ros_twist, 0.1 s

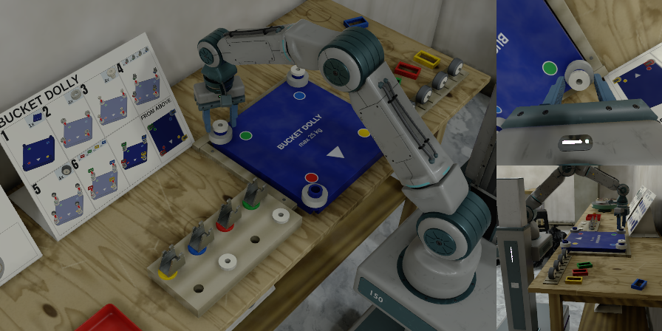R 111 -595 78, 0 1 -100, 87 -48 0, 52. Base. Camera 955 283 1200, -51 -47 -72, -69 73 1

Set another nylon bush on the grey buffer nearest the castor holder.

twist: {linear: {x: 0.014, y: 0.013, z: 0.044}, angular: {x: 0.00, y: 0.00, z: 0.00}}
gripper: {position: 0.052}
cmd_vel: {linear: {x: 0.000, y: 0.000}, angular: {z: 0.00}}
